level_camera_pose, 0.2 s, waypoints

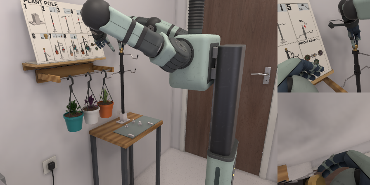R -124 68 1438, 7 99 -11, 15 10 98, 37, tips 12 15 105, 20 64 105, 5 64 106, -8 34 55. L -162 45 1098, 39 72 58, 63 24 -73, 81, tips 13 10 103, 18 -89 104, 3 -89 105, -11 -90 102. Base. Camera 1333, 0 26 97, 100 1 0
R469517609507599489515510598037t500500500i500500500m500500500r500500500 L459511524539572558563524427081t500500500i500500500m500500500r500500500 B500500500

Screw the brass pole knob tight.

R470517609512599494474509596037r500500501 L460511524539572558563524427081
